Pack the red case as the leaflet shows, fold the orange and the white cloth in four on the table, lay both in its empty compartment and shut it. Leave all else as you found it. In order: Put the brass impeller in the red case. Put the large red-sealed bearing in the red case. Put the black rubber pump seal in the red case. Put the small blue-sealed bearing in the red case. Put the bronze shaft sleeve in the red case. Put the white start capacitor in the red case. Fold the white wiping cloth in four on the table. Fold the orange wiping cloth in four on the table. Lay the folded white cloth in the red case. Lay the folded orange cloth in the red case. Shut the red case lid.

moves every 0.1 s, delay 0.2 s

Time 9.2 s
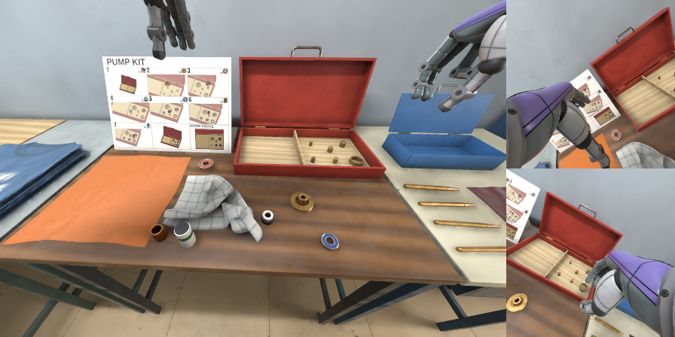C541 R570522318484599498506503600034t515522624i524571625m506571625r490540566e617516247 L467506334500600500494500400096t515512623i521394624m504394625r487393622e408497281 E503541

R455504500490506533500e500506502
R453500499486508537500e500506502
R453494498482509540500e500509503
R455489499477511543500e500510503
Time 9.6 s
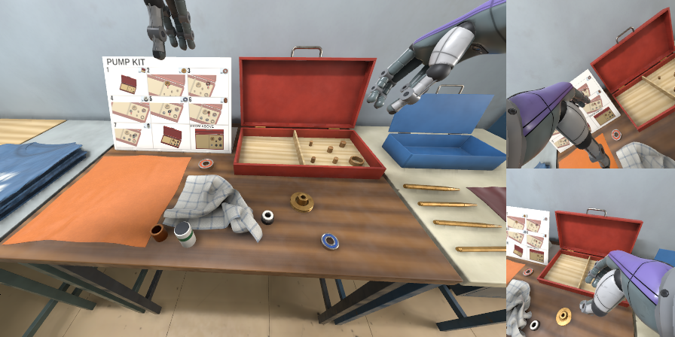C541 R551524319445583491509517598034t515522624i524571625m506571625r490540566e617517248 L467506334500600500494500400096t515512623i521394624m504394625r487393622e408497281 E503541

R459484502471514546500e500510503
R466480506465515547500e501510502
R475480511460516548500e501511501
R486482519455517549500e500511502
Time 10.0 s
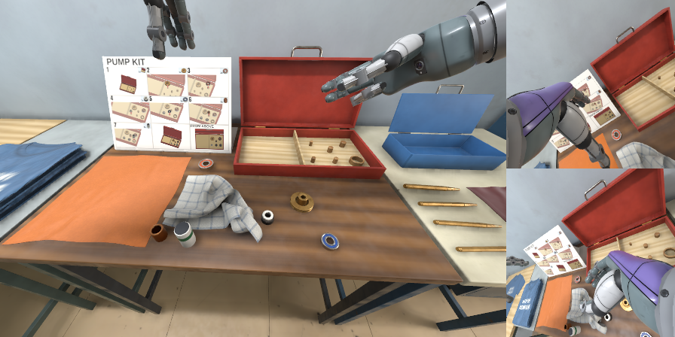C542 R530517319406529485503553585034t515522624i524571625m506571625r490540566e617521249 L467506334500600500494500400096t515512623i521394624m504394625r487393622e408497281 E503541

R497486527450518550500
R507496535445519551500
R515509540441520552500
R522524541441520551500
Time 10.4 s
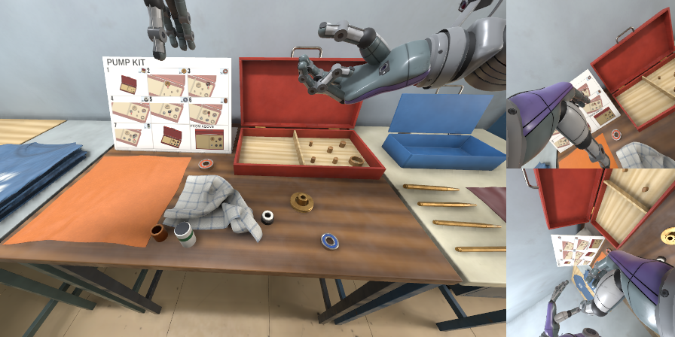C541 R523506328412456516465585539034t515522624i524571625m506571625r490540566e617526251 L467507335500600500494500400096t515512623i521394624m504394625r487393622e408497281 E503541

R525533539440519552500
R519529530443517553500
R507514519449515553500
R497508509454514550500
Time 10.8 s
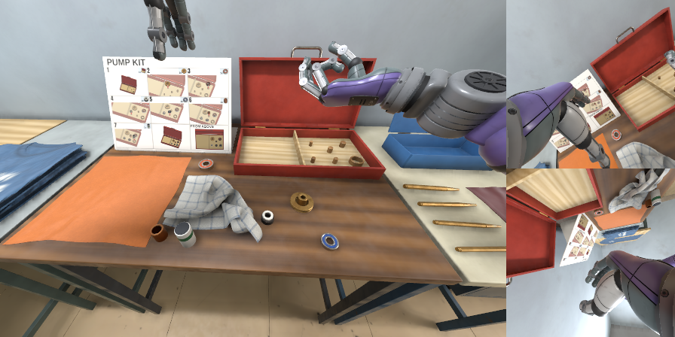C541 R534515348470454584411545493034t515522624i524571625m506571625r490540566e616531252 L467507335500600500494500400096t515512623i521394624m504394625r487393622e408497281 E503541

R493513502456513546500
R491520496459513541500e491500514
R489525490459515538500e491497514
R488527484461515532500e493498512
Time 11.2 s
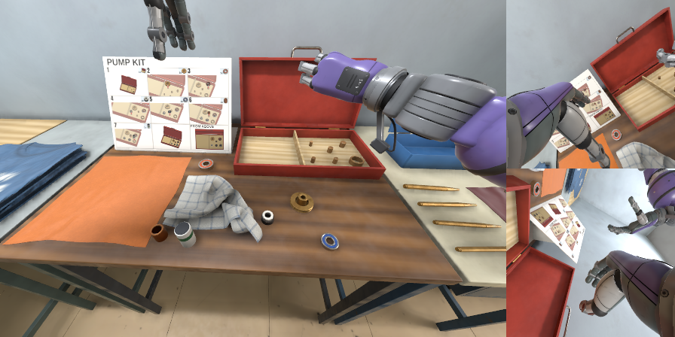C541 R536523354504516599405469509034t515522624i524571625m506571625r490540566e613533257 L467507335500600500494500400096t515512623i521394624m504394625r487393622e408497281 E503541

R488529478463515527500e493498511
R490531474464515522500e493498510
R493529473468516515500e493497510
R495529470471516511500e492497510
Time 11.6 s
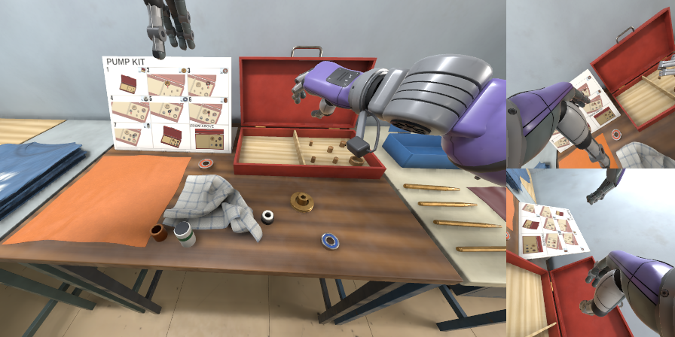C541 R530538346501571570437446556034t515522624i524571625m506571625r490540566e610532262 L467506334500600500494500400096t515512623i521394624m504394625r487393622e408497281 E503541

R498525471475515507500e494496508
R500521472477514504500e494496508
R502517474481513502500e494497507
R502514476484512501500e495496506
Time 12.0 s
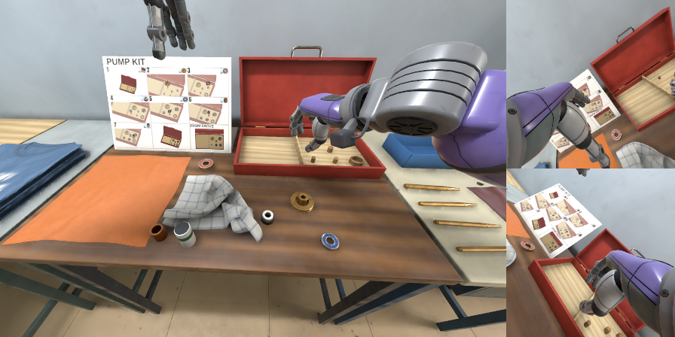C541 R528551332497594533463468587034t515522624i524571625m506571625r490540566e607531266 L467506334500600500494500400096t515512623i521394624m504394625r487393622e408497281 E503541

R503511479486510500500
R503509482489508499500
R502506487492506499500
R502504491494504499500
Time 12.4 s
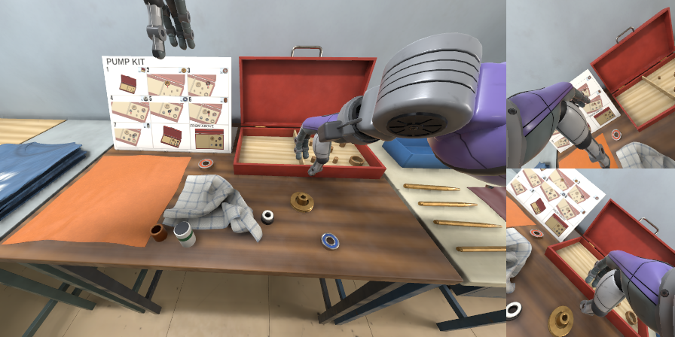C541 R529558320498600509481491598034t515522624i524571625m506571625r490540566e605530268 L467506334500600500494500400096t515512623i521394624m504394625r487393622e408497281 E503541

R501501496497502499500
hold
R500500500
hold
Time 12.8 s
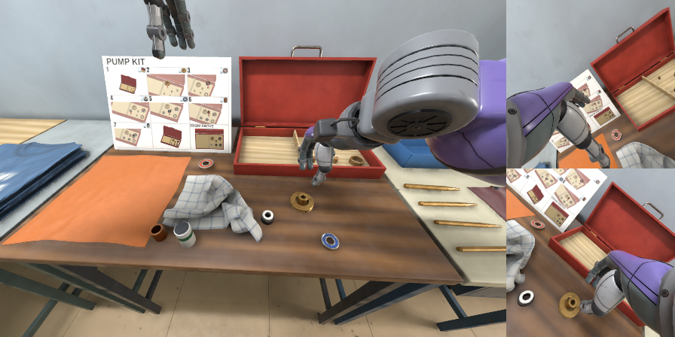C541 R530560316500600500487500599034t515522624i524571625m506571625r490540566e604529270 L467506334500600500494500400096t515512623i521394624m504394625r487393622e408497281 E503541

hold
R500512500
R500523501
R500527501
R499527500
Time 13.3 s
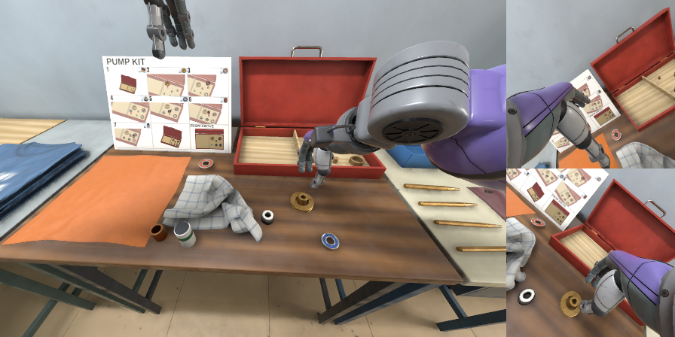C541 R530563316500600500487500599034t515522624i524571625m506571625r490540566e604530270 L467506334500600500494500400096t515512623i521394624m504394625r487393622e408497281 E503541

R499526500
R500526500
R500521500
R500515500
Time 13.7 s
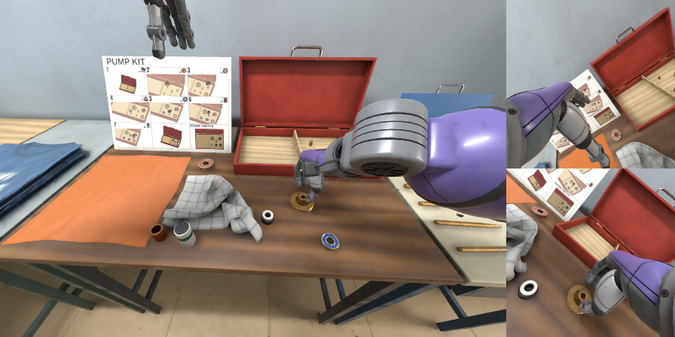C541 R530575316500600500487500599034t515522624i524571625m506571625r490540566e605536268 L467506334500600500494500400096t515512623i521394624m504394625r487393622e408497281 E503541

R500507500
R500503500
hold
hold
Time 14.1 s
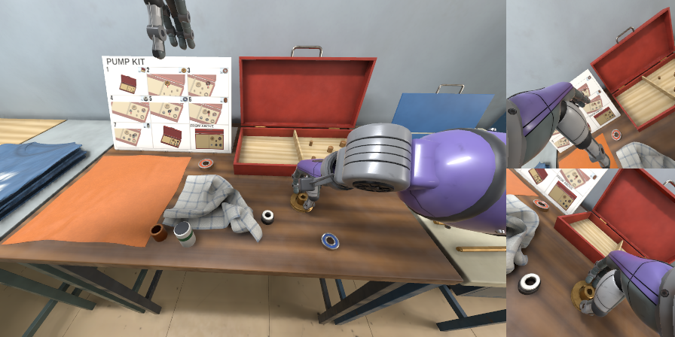C541 R530580316500600500487500599034t515522624i524571625m506571625r490540566e605540268 L467506334500600500494500400096t515512623i521394624m504394625r487393622e408497281 E503541

Rt500503500i500498500m500498500
Rt500508500i500492500m500492500
Rt500503500i500497500m500498500
Rt501517496i499493499m500493498r500500499
Rt503532488i498486495m500486494r500500497
Rt505539481i497480493m499481492
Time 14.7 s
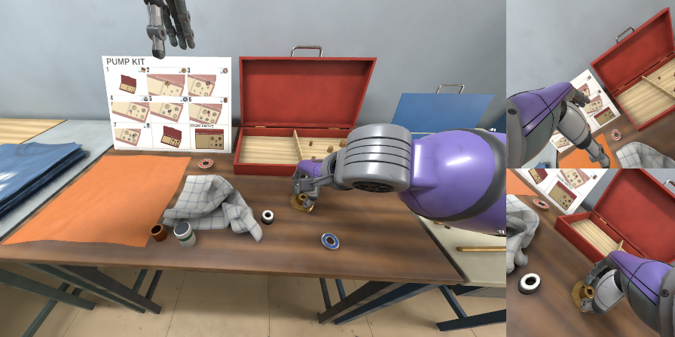C541 R530580316500600500487500599024t515527624i524566625m506566625r490540566e605540268 L467506334500600500494500400096t515512623i521394624m504394625r487393622e408497281 E503541

Rt504533483r500500497
Rt504534483i497480493m499481492r500500497
Rt504533483i497479492
Rt504532484i498480492m501483492r500500497
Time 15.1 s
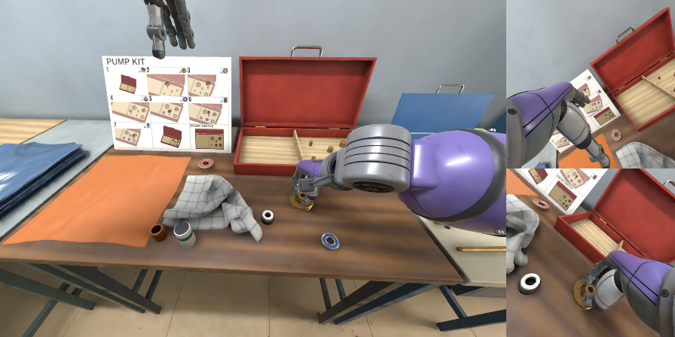C541 R530580316500600500487500599013t516536622i523564625m505564624r490540563e605540268 L467506334500600500494500400096t515512623i521394624m504394625r487393622e408497281 E503541

Rt503530486i498483494m501485493
Rt502527488i498485494m501487494r500501497
Rt501524490i497487496m501488495
R500497500t501521492i498488496m501490496r500501498e501495500
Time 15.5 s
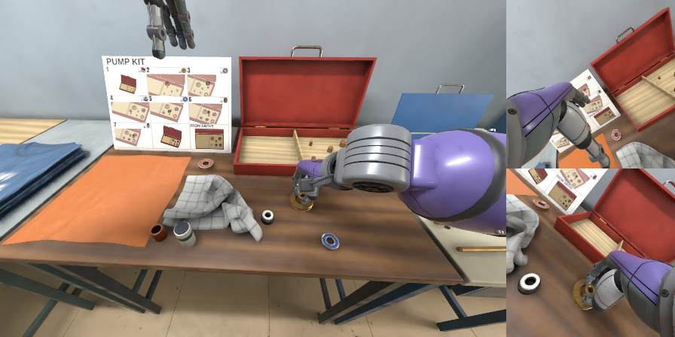C541 R530580316500600500487500599013t516535623i524563625m505563624r490540559e605540268 L467506334500600500494500400096t515512623i521394624m504394625r487393622e408497281 E503541

R500481500t501520492i499489496r500501499e500487502
R500464501t501519493m500491496r500501499e499481504
R501454506i499490497r500501499e499478505
R504456513r500501499e498480505
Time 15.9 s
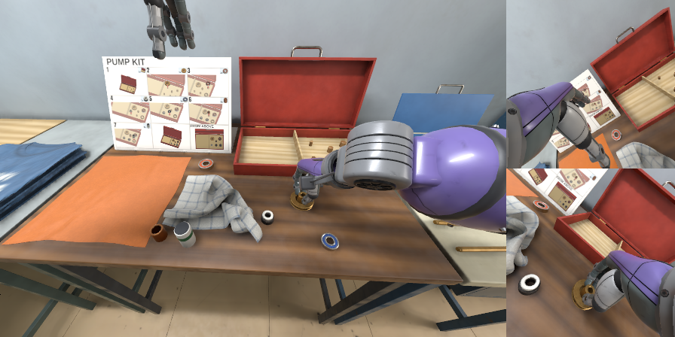C542 R530577316500600500488500599014t516534623i523563625m506563625r490541557e605538268 L467506334500600500494500400096t515512623i521394624m504394625r487393622e408497281 E503541

R509469526t502520492e497486504
R514483539
R516494545
R516499546t502521492i498489496m499489495
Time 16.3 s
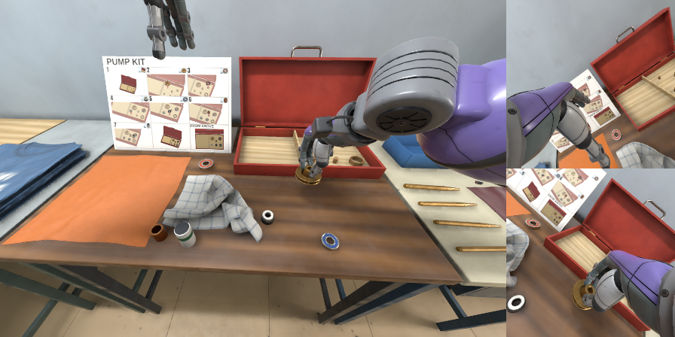C541 R532560322500600500487500599014t515534623i524563625m506563625r490543556e604530270 L467506334500600500494500400096t515512623i521394624m504394625r487393622e408497281 E503541

R516500547
R516500546e490499510
R516500547e487498512
R516500546e484499513
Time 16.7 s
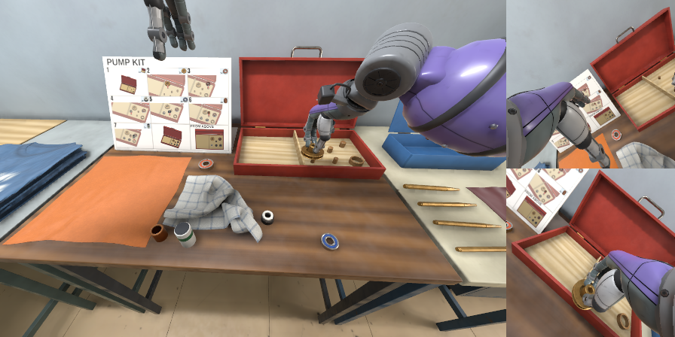C541 R539559342500600499487501599014t515534623i524563625m506563624r490543556e600530274 L467507335500600500494500400096t515512623i521394624m504394625r487393622e408497281 E503541

R516502546e481499515
R515504544e479499515
R513506539
R511506532
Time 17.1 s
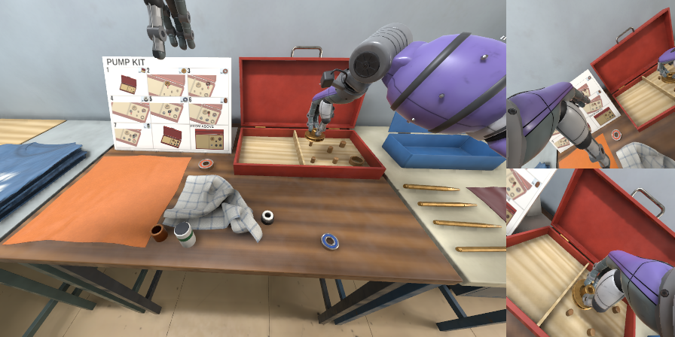C541 R546559362500600499487501599014t515534623i524563625m505563624r490543556e593529280 L467506334500600500494500400096t515512623i521394624m504394625r487393622e408497281 E503541

R508506524
R506505518
R503503509
hold
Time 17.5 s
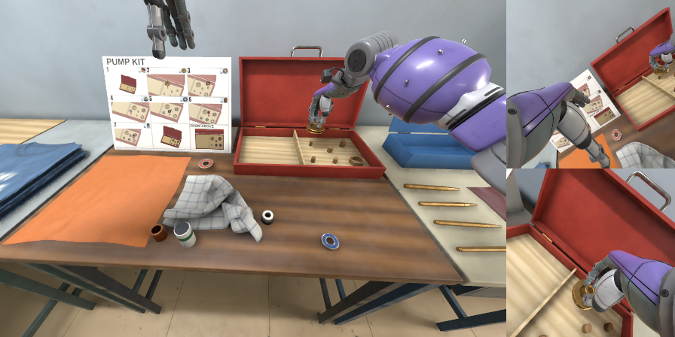C541 R551561377500600499487501599014t515534623i524563625m505563624r490543556e584529286 L467506334500600500494500400096t515512623i521394624m504394625r487393622e408497281 E503541

hold
hold
R499511500
R499522499
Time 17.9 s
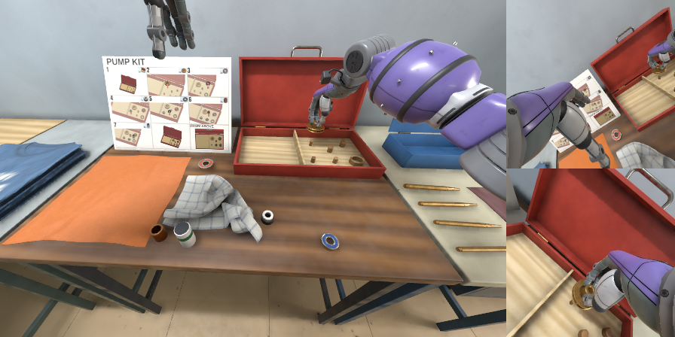C541 R552562379500600500488500599014t515534623i524563625m505563624r490543556e582529287 L467506334500600500494500400096t515512623i521394624m504394625r487393622e408497281 E503541

R500523499t503522491i497488496m500489495
R500517500
R500511500
R500507500
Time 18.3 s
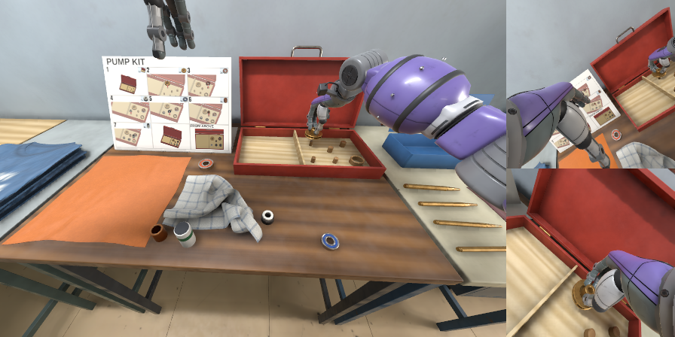C542 R552569379500600500488500599014t515534623i524563625m505563624r490543556e583533286 L467506334500600500494500400096t515512623i521394624m504394625r487393622e408497281 E503541

R500504500m500488495
R500501500
hold
hold
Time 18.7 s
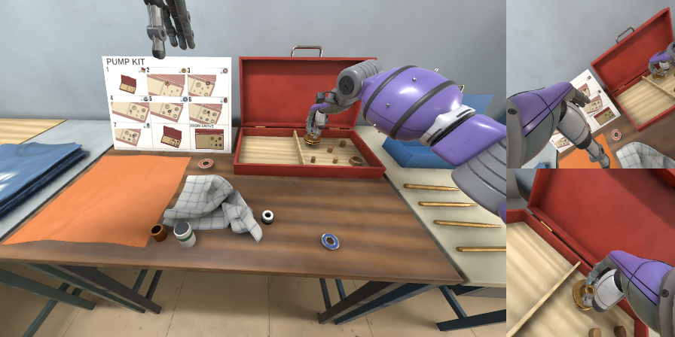C541 R552573379500600500488500599014t516534623i523563625m505563624r490543556e583535286 L467506334500600500494500400096t515512623i521394624m504394625r487393622e408497281 E503541

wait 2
R500502500
R500504499
R501505499
R501506500
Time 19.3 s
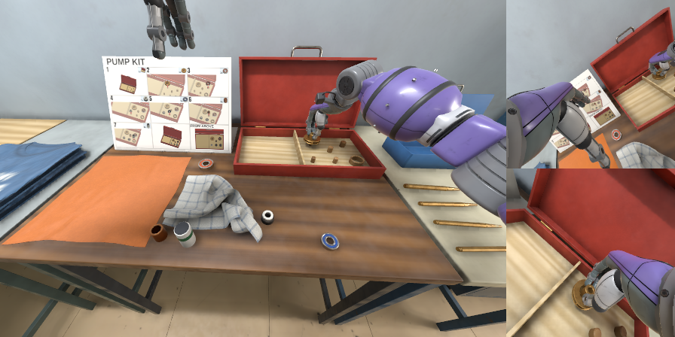C541 R552573379500600500488500599014t516534623i523563625m505563624r490543556e583535286 L467506334500600500494500400096t515512623i521394624m504394625r487393622e408497281 E503541

R500506500
R500506500t501522491i499488496m500489495
R500506500
R500505500
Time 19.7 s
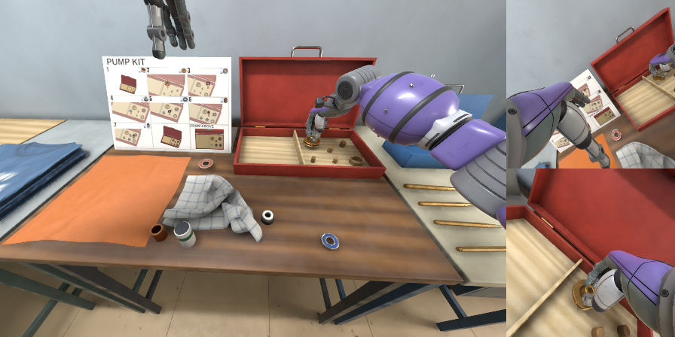C541 R552575379500600500488500599014t516534623i523563625m506563624r490543556e583536286 L467506334500600500494500400096t515512623i521394624m504394625r487393622e408497281 E503541

R500505501
R500504501t501521492i498489496m500490495
hold
hold
